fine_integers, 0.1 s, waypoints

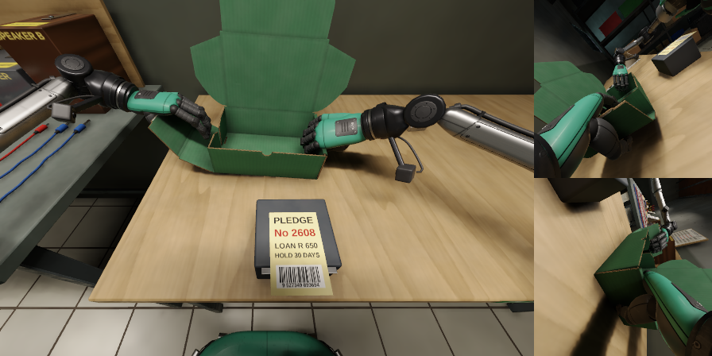R 592 -128 25, 54 13 -83, -6 99 11, 5, tips 15 41 124, 21 63 124, 4 61 125, -13 61 121, -27 63 109. L 586 181 67, -1 -44 -90, 2 90 -44, 47, tips 13 -24 122, 21 -86 125, 4 -86 125, -12 -86 122, -28 -88 109. Base. Head 0 30. Camera 233 -1 333, 65 0 -76, 0 -100 0
59186,-12826,2538,-343,25644,1651,535,1466,4149,12365,2096,6254,12395,389,6114,12458,-1256,6076,12131,-2702,6345,10891,58644,18076,6664,-294,-30572,7084,4705,1295,-2354,12172,2086,-8553,12523,409,-8567,12492,-1238,-8561,12191,-2773,-8806,10882,0,0,0,8,5185

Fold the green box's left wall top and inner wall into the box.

59518,-12877,509,-485,25499,1362,0,1721,5570,11825,2093,6180,12339,407,5943,12381,-1241,5983,12085,-2709,6349,10889,59645,16077,8664,-343,-30558,7181,4039,1095,-2954,11972,2084,-8603,12515,406,-8563,12490,-1241,-8566,12194,-2736,-8843,10904,0,0,0,-50,5118
